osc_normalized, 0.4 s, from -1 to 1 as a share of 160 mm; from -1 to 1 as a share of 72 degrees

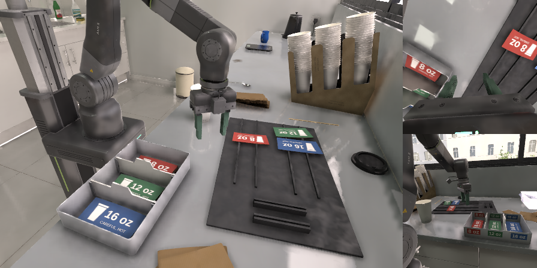R 512 -103 103, 2 -4 -100, 80 59 0, 61. Base. Camera 630 -626 448, -22 80 -55, 96 29 4

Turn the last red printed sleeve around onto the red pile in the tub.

[0.350, 0.484, -0.032, 0.005, 0.015, 0.491, -0.11, 0.000, 0.000, 0.000]
